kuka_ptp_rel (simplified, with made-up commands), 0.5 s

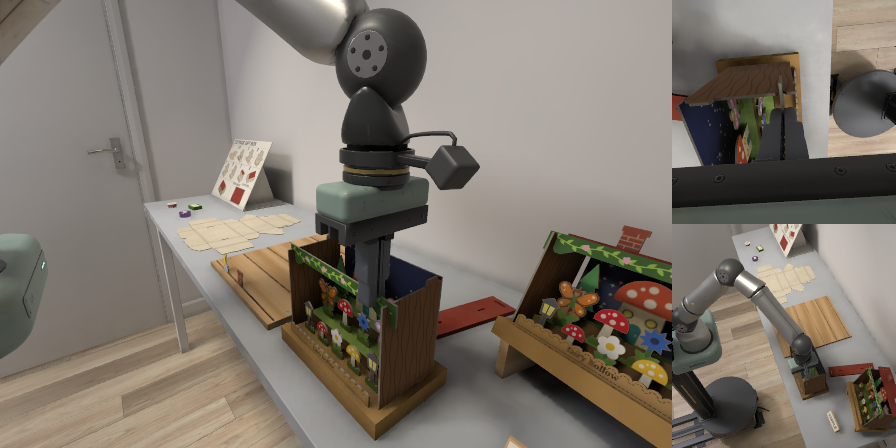R joints 19 42 -33 92 27 54 29, 460 -373 143, 0 1 -100, -100 1 0, 1. Torso joints 554. Base. Camera 251 -586 315, 58 76 -30, 80 -61 -1

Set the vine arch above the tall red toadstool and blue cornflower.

PTP_REL {A1 -0.02, A2 -0.18, A3 -0.10, A4 -0.35, A5 -0.28, A6 0.68, A7 -0.05}
GRIP(13.2)
